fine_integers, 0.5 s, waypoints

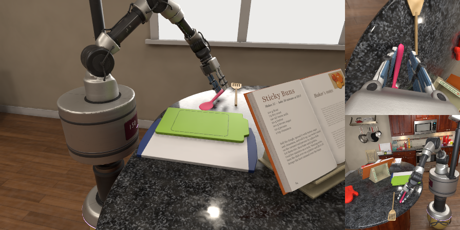R 536 352 44, 52 -9 -85, 78 -35 52, 36. Camera 576 -896 503, -22 86 -45, 97 24 -1
53621,35207,4426,22417,15035,5578,3604

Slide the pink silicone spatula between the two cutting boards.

55115,35124,4245,24923,18991,132,4085
